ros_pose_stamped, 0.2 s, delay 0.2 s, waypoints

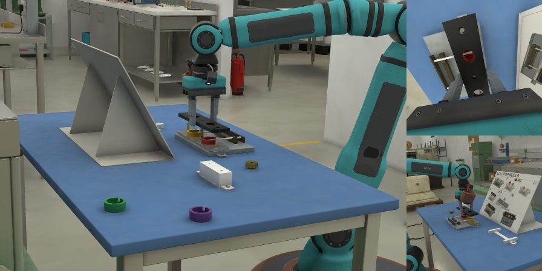R 411 -132 72, 0 -1 -100, 100 8 0, 52. Camera 1091 1527 476, -37 -90 -24, -93 37 3
pose: {position: {x: 0.4111, y: -0.1316, z: 0.0719}, orientation: {x: 0.678, y: 0.735, z: -0.003, w: 0.001}}
gripper: {position: 0.0518}

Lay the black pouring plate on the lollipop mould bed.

pose: {position: {x: 0.4106, y: -0.1314, z: 0.0678}, orientation: {x: 0.674, y: 0.738, z: 0.002, w: 0.000}}
gripper: {position: 0.0428}
